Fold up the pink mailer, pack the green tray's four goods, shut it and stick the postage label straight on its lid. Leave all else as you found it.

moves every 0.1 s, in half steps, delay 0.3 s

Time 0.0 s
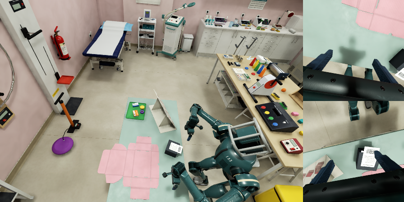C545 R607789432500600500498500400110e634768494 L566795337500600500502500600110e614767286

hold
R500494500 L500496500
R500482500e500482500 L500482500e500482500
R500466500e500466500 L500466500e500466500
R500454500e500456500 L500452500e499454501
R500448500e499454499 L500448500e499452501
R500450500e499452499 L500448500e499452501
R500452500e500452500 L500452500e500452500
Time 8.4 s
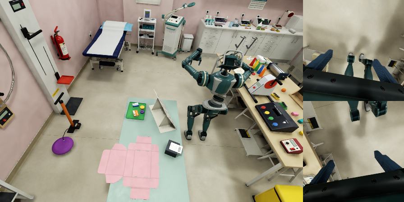C545 R777769681500600500400500499110e840748655 L680775719500600500600500501110e631746670

B537501546
B542502552
B546502558
B550503562
B554503568
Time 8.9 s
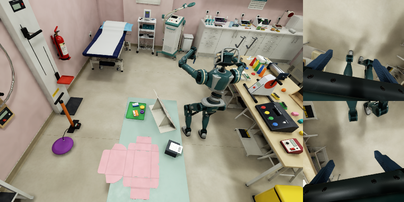C545 R762769704500600500401500485110e829748685 L661775728500600500599500516110e621747672

B558504572
B560504575
B562505577
B565505581
B567505583
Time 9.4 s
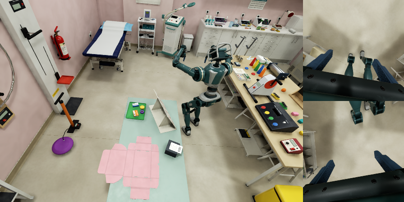C545 R729769738500600500408500461110e801748734 L626775736500600500592500539110e601747672

B568505585
B568505585
B568505585
B568506585
B568506585
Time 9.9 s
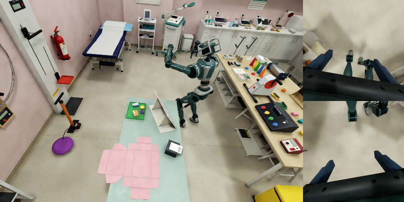C545 R678769767500600500424500435110e749748784 L580775734500600500576500565110e577747665

B567505584
B565505582
B563505579
B560504575
B558503573
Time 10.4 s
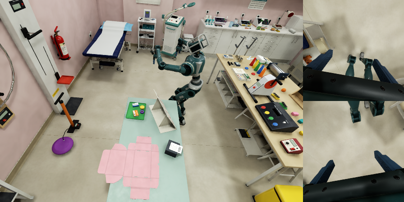C545 R620769779500600500448500414110e681748817 L537775717500600500551500586110e555747650

B555503568
B551503563
B547503559
B543502555
B539502549
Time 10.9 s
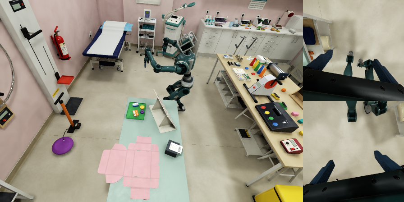C545 R568769774500600500473500404110e615748828 L505775692500600500526500596110e540747633

B534501542
B529501535
B523500529
B518500523
B512500516
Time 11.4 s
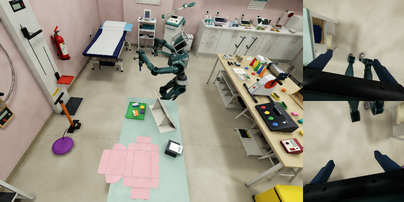C545 R535769763500600500491500400110e569748824 L488775671500600500508500600110e534747618

B507500509
B504500502
B506500500
B512500500
B520500500
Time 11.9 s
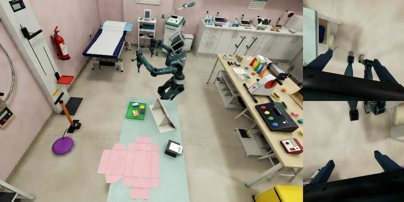C545 R524769758500600500498500400110e551748820 L483775663500600500502500600110e532747612

B528500500
B534500500
B540500500
B546500500
B552500501
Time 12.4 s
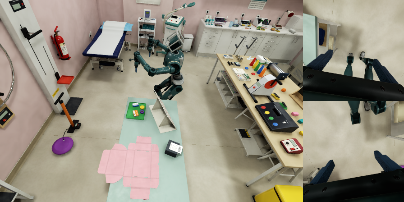C545 R515769758500600500498500400110e544748820 L474775663500600500502500600110e524747612

B556500501
B560500500
B565500500
B568500500
B570500501
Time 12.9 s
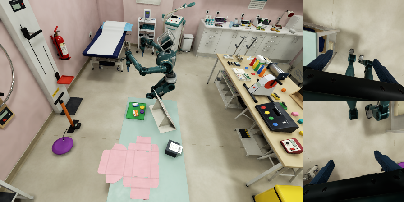C545 R488769759500600500498500400110e518748821 L447775664500600500502500600110e499747613

B572500501
B573500500
B573500500
B573500500
B573500501
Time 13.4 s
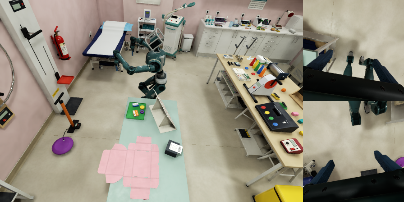C545 R451769760500600500498500400110e481748822 L410775665500600500502500600110e462746614

L500500500 B571500500
B568500500
B564500500
B562500501
B556500501
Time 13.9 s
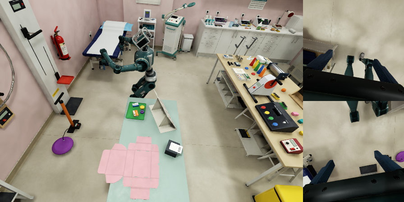C545 R412769761500600500498500400110e442748823 L371775666500600500502500600110e423746615

B551500500
B547500500
B541500500
B534500500
B527500500
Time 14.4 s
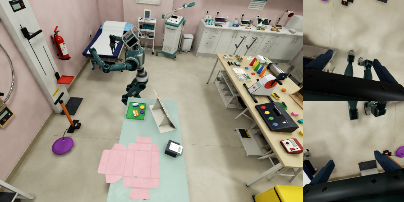C545 R381769762500600500498500400110e410748824 L341775666500600500501500600110e392746615

B521500500
B514500500
B507500500
hold
hold
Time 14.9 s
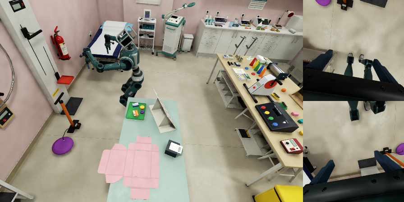C545 R366769762500600500498500400110e393748824 L325775667500600500501500600110e374746616

hold
hold
hold
B502500502
B505501507
B510501515
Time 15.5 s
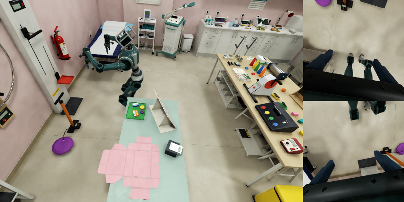C545 R365769762500600500498500400110e391748824 L324775667500600500501500600110e373746616

B516502522
B521502528
B525503535
B529504542
B534505548
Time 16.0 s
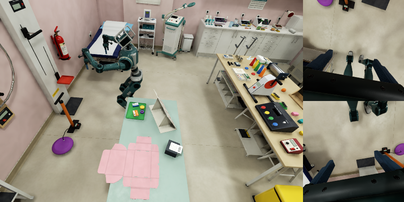C545 R359769758500600500502500400110e383748821 L322775661500600500497500600110e372746612

B539505553
B542505558
B545506563
B548508568
B551509572
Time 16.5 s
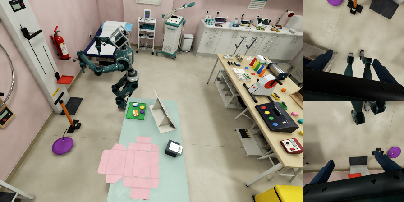C545 R336769739500600500518500402110e349748806 L315775638500600500481500598110e372746598

B554509576
B555509578
B558509582
B559509583
B561510586
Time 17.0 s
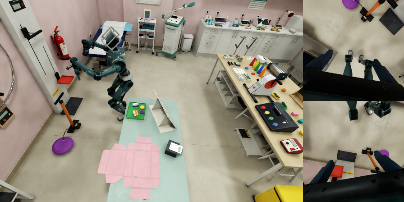C545 R306769703500600500543500410110e302748770 L312775600500600500457500590110e378747575

B560511585
B561511586
B560510585
B559510584
B559510583
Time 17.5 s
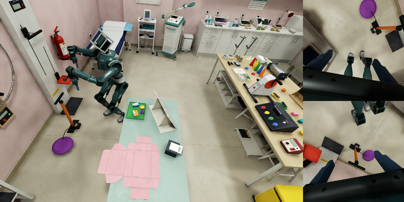C545 R283769650500600500569500427110e259748713 L321775554500600500431500573110e391747551

B558509582
B556509578
B553508574
B551508571
B547507567
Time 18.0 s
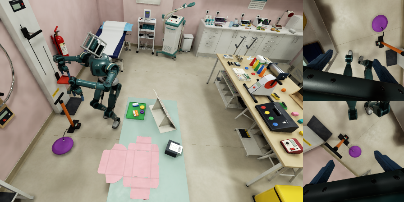C545 R279769593500600500588500452110e236748645 L344775513500600500412500548110e412746532

B545507564
B541506558
B537505552
B533504546
B529504541
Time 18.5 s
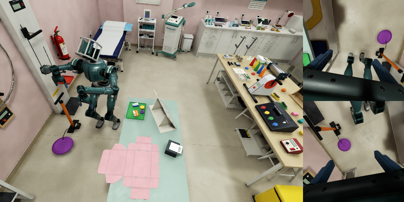C545 R288769546500600500597500476110e234748586 L372775486500600500403500523110e433747522

B525503535
B520502528
B514501521
B509501513
B505501506
